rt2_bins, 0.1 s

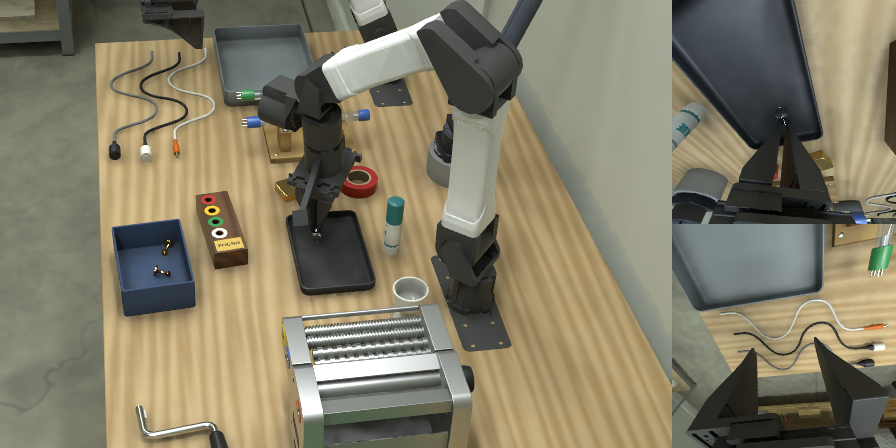R 401 -293 118, 3 -2 -100, -5 100 -2, 75. L 259 135 22, -10 -13 -99, 85 -52 -2, 7. Camera 509 1409 1110, -17 -75 -64, -98 18 5

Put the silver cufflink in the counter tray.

0 128 128 128 128 128 128 0 127 128 127 128 128 128 242
